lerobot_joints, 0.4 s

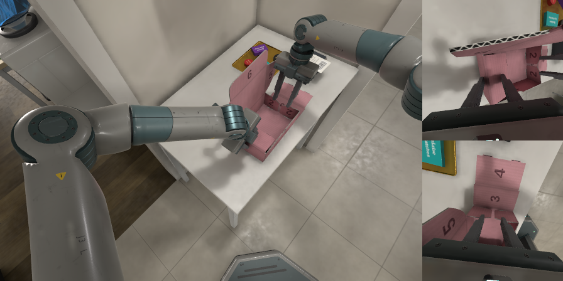R joints 91 13 -113 39 -59 81 -110, 771 -159 881, -15 17 -97, -75 -67 0, 48. L joints 99 21 -119 104 -105 44 -48, 634 -4 873, 27 -30 -92, 61 -69 40, 49. Torso joints 697. Base. Camera 288 115 1539, 48 2 -88, -14 -99 -10
{"right_j1.pos": 90.8, "right_j2.pos": 13.1, "right_j3.pos": -113.3, "right_j4.pos": 39.3, "right_j5.pos": -58.7, "right_j6.pos": 80.6, "right_j7.pos": -110.5, "right_grip.pos": 37, "left_j1.pos": 99.2, "left_j2.pos": 20.6, "left_j3.pos": -119.0, "left_j4.pos": 103.6, "left_j5.pos": -105.1, "left_j6.pos": 44.1, "left_j7.pos": -47.6, "left_grip.pos": 38, "t1.pos": 697.0, "forward.pos": 0.0, "left.pos": 0.0, "turn_left.pos": 0.0}

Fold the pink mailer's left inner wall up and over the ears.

{"right_j1.pos": 90.0, "right_j2.pos": 12.6, "right_j3.pos": -113.5, "right_j4.pos": 38.4, "right_j5.pos": -58.8, "right_j6.pos": 80.5, "right_j7.pos": -110.8, "right_grip.pos": 39, "left_j1.pos": 97.0, "left_j2.pos": 8.8, "left_j3.pos": -118.6, "left_j4.pos": 83.2, "left_j5.pos": -79.4, "left_j6.pos": 62.1, "left_j7.pos": -68.3, "left_grip.pos": 38, "t1.pos": 697.2, "forward.pos": 0.0, "left.pos": 0.0, "turn_left.pos": 0.0}
